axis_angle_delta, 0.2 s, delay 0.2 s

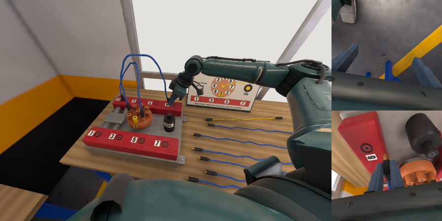R 512 -202 970, 24 33 -91, -87 49 -6, 14. L 53 376 425, -1 -2 -100, 1 100 -2, 110. Base. Head -20 43. Camera 107 -28 1318, 69 -25 -68, -34 -94 0

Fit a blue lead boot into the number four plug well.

right position: 7.9 8.6 0.4; rotation: 0.81 -0.40 -0.43 17.9; gripper: 0.0
left position: 0.0 0.0 0.0
base: 0.0 0.0 0.0
